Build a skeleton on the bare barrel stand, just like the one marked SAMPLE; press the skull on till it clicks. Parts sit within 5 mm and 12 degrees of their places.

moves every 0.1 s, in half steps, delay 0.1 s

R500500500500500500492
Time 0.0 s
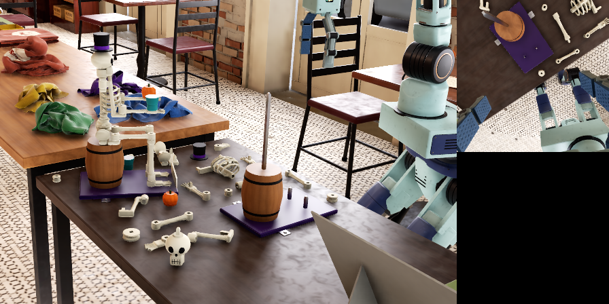C521 R559589638499600500474500597138e635509682

R495504511
R484508528500498500466
R472522551500494500500
R461540568500490500460
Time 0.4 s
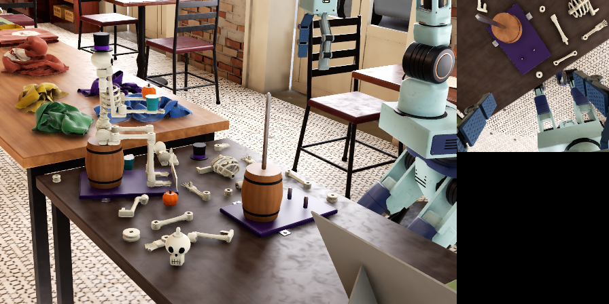C521 R556590642499600500473500596119e634509682

R452554581500488500460
R451560587500486500460
R448566593500484500460
R447566594499482502472
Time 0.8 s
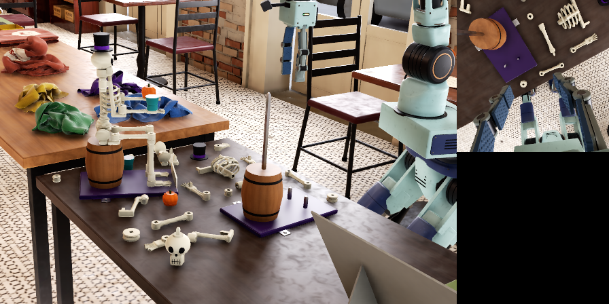C521 R546602660500600500464500593063e629510682

R446566592501480503500
R447564590501478503500
R446566592502478501500
R447566590502478501500
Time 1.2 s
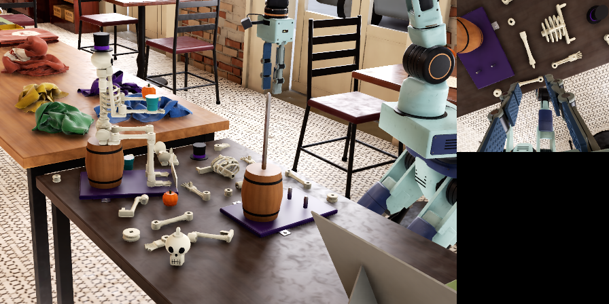C521 R534617680500600499450501586043e618513682

R448568588501478503500
R447568590501476503500
R447568590501476503500
R448568588501478503500
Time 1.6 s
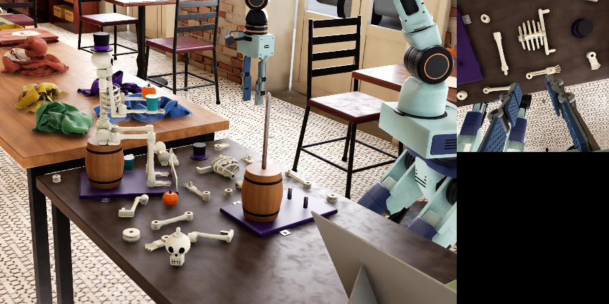C521 R523632700500600500435500576043e602520685

R449570586501480503500
R449570586501480503500
R450574584500482500500
R448576584502484501500
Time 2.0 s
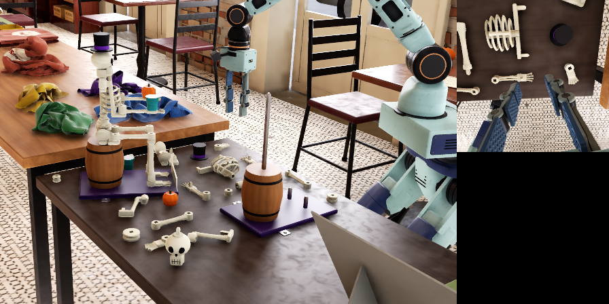C521 R512647719501600500424501566043e586531694

R451576578501486503500
R456574572501486503500
R467566555501490503500
R476556533
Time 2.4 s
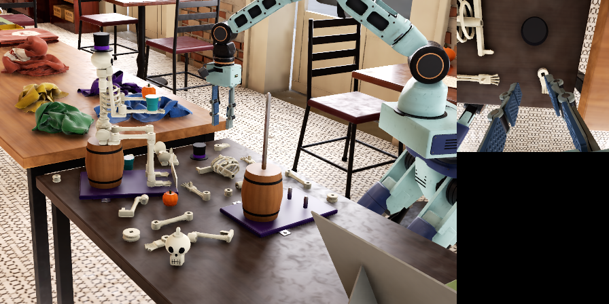C521 R503663736501600500418501557043e573547705

R486534513
R494512504501500503500
hold
hold
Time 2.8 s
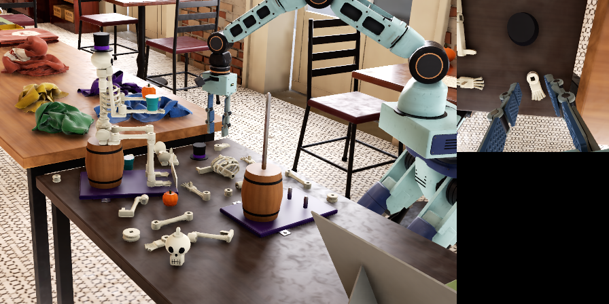C521 R501670739500600500417500556043e570554709

R501504498
R502520501
R502540501
R502550501e485526499
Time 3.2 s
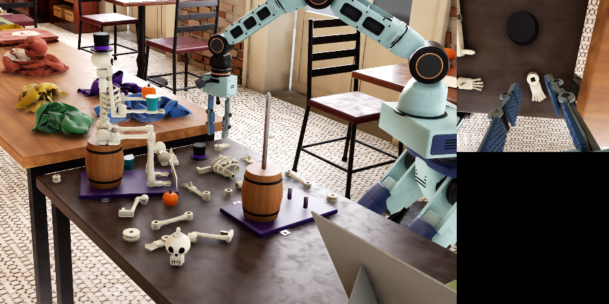C521 R501672739500600500417500556043e569555709

R500548500500498500500
R500536500
R500526500
R500512500
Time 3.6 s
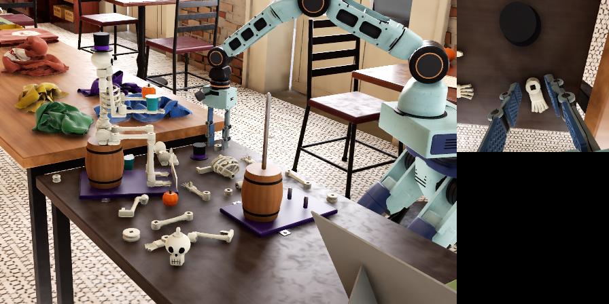C521 R501682739500600500417500556043e566560709

hold
hold
R500500500500500500460
R500500500500500500460
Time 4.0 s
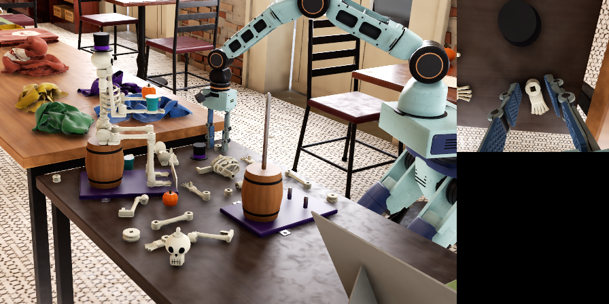C521 R501683739500600500417500556043e566561710

R500500500500500500460
R500500500500500500466
R500500500
hold
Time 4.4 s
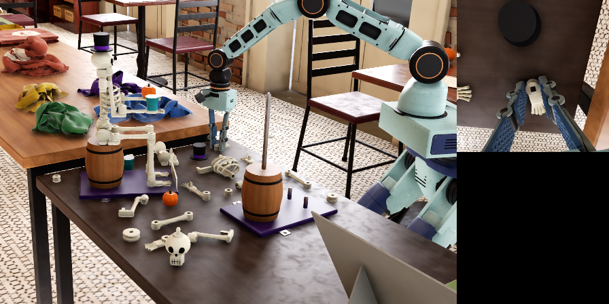C521 R501683739500600500417500556023e566561710

hold
hold
R501482498
R503464495
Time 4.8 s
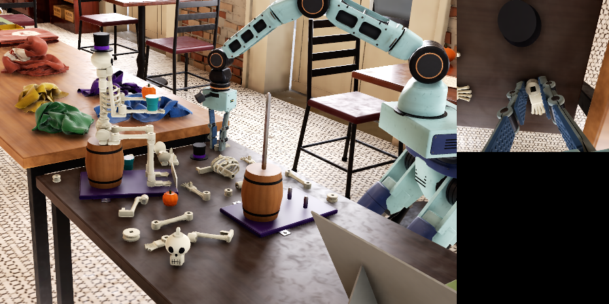C521 R501682738500600500417500556022e566561710

R510452480500502500500
R518450460500504500500
R531454431500506500500
R543462407501508498500
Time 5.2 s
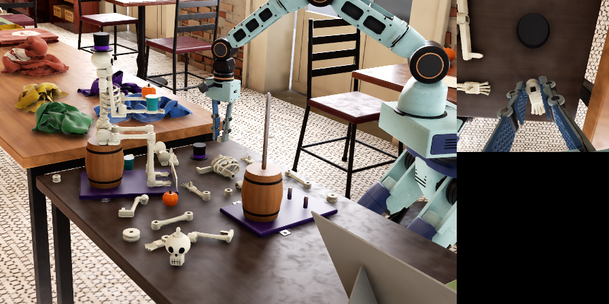C521 R504672732499600500418499557022e570553706

R549470395499510497500
R549476395499512497500
R551482391498514499500
R550484393498514499500e537462436
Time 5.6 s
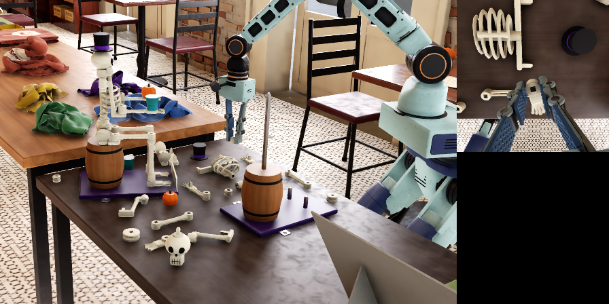C521 R515666710499600500423499564022e578539694

R549486395499514497500e537468436
R551486391499514497500
R550488393501512498500
R551490391499512497500
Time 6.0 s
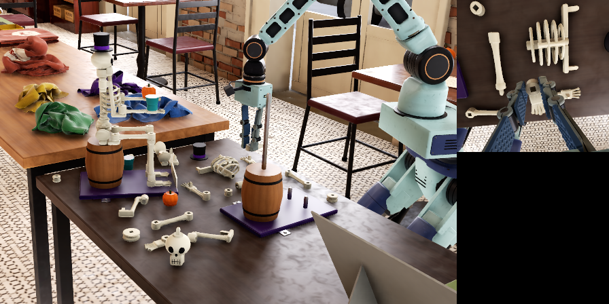C521 R526663686499600500430500572022e586531680

R550494393498512499500
R550496393498512499500
R549500395501512498500
R544504401501510498500
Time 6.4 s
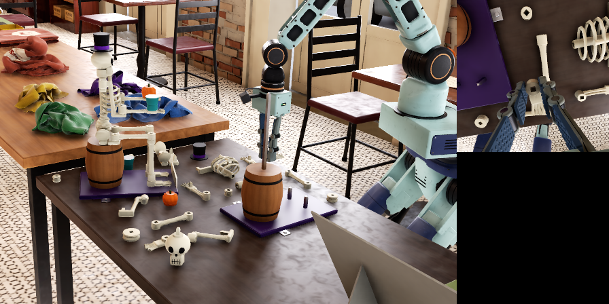C521 R537662663500600500437500578022e595527669

R537510418498506499500
R532514433498504499500
R523518455
R511520474
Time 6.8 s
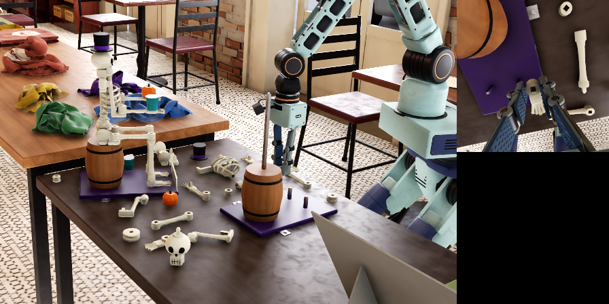C521 R545664646500600500441500581022e600527660

R504514488
hold
hold
hold
R514506494
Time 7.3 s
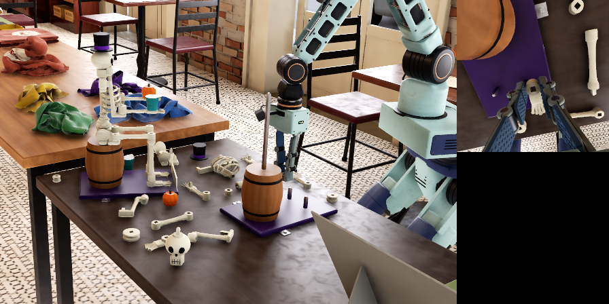C521 R546667644500600500441500581022e599528658

R526510489
R523516489501500503500
R512518495
R503512499
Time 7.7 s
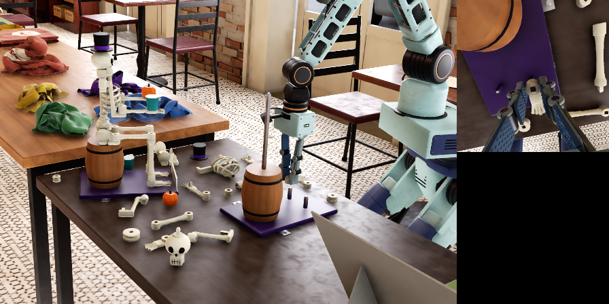C521 R550669642499600500441500581022e600528657

R500504500
R500500500
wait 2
R500502500
R500506500
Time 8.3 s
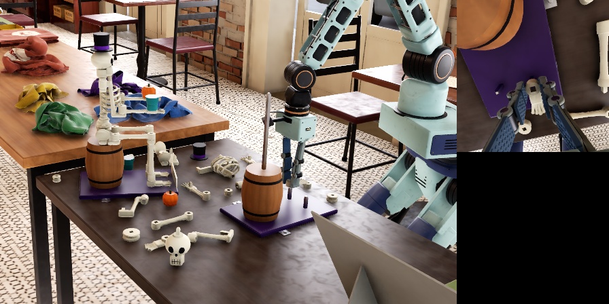C521 R550670642499600500441499581022e599529656

R500508500
R500506500
R500506500
R500508500
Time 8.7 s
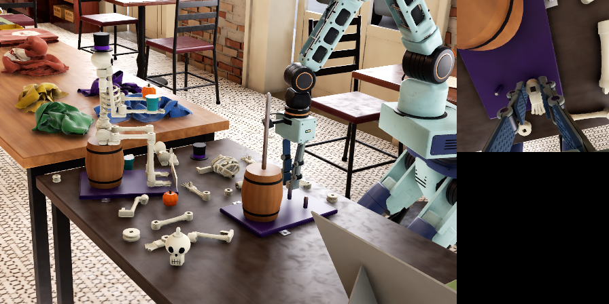C521 R550672642499600500441499581022e599529656

R500508500
R500510500e496506491
R499512502e496506491
R499510502e495506493
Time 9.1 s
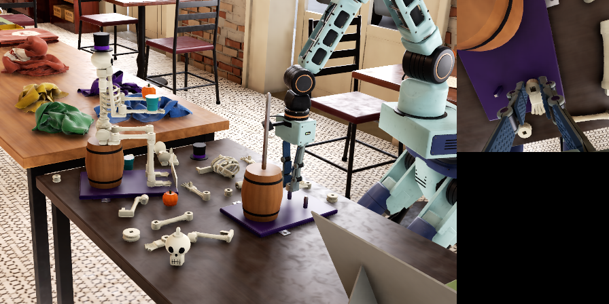C521 R550673642500600500441500581022e597530655

R499508502
R499510502
R499512502
R499510502
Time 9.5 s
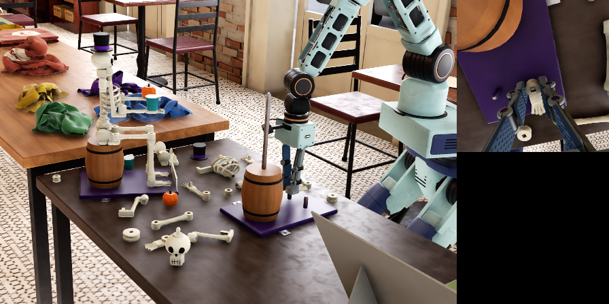C521 R550676642500600500441500581022e596532654

R499510502
R497510501
R497510501
R499510502
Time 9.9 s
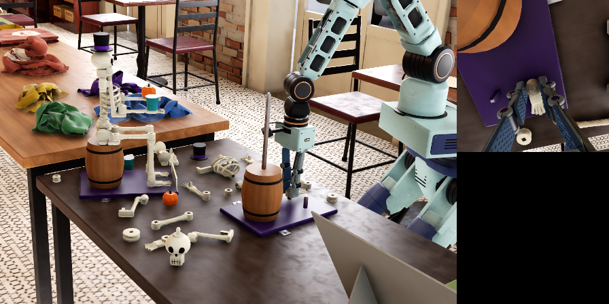C521 R550678642500600500441500581022e595533653

R499512502
R499512502
hold
R500500500
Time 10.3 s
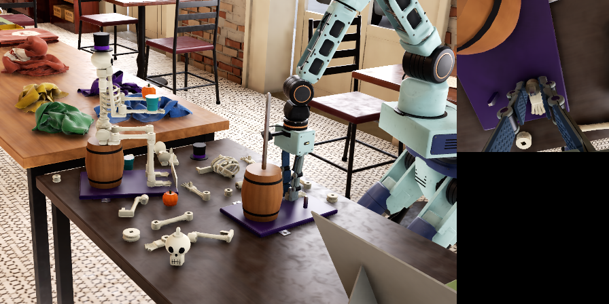C521 R550680642500600500441500581022e593534653

hold
hold
hold
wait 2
R499500502500500500510
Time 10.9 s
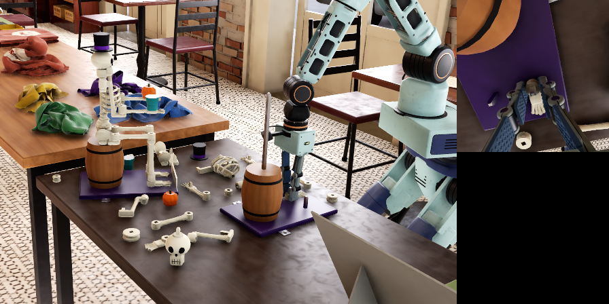C521 R550680642499600500441500581022e594534653

hold
hold
hold
hold
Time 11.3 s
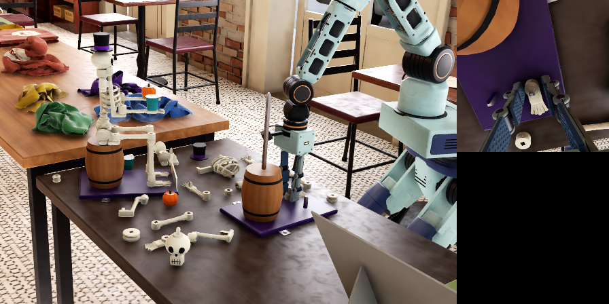C521 R550680642499600500441500581032e594534653

hold
R500484500
R502466501
R508458502
R515460506
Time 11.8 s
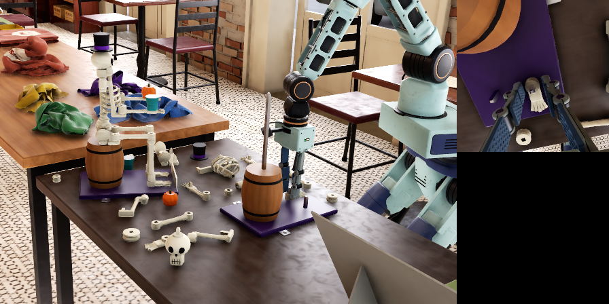C521 R550676642499600500441500581032e596532654

R528458515
R545452523
R558452527
R563456530
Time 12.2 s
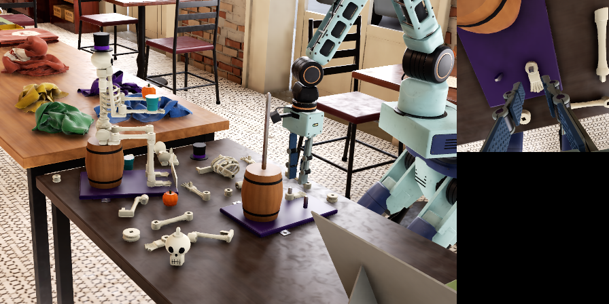C521 R556667645499600500441500581032e605524658

R553462525
R537470516
R519484507
hold
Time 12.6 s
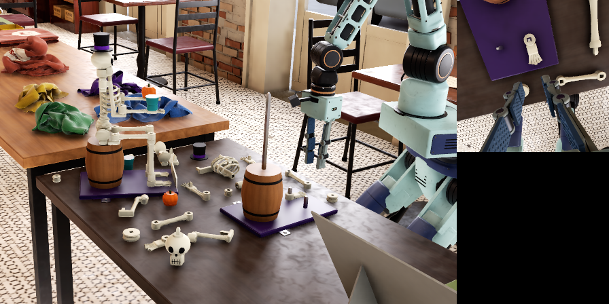C521 R567658650499600500441499581032e616516666

hold
hold
hold
B503497503
